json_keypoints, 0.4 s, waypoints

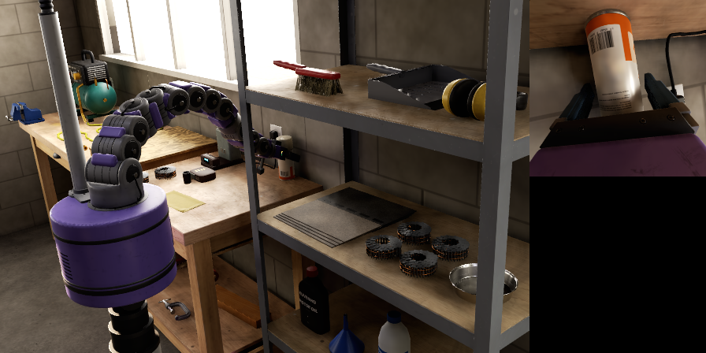R 832 222 91, 85 24 -48, -27 96 0, 90. Base. Camera -503 -1616 836, 52 78 -34, 81 -57 -8
{"arm": {"points": [730.7, 193.7, 148.3, 847.0, 168.9, 90.9, 817.6, 275.1, 91.4]}, "base": [0.0, 0.0, 0.000]}

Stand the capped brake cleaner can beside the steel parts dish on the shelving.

{"arm": {"points": [730.3, 194.3, 140.4, 842.9, 189.0, 86.3, 824.2, 256.6, 86.4]}}
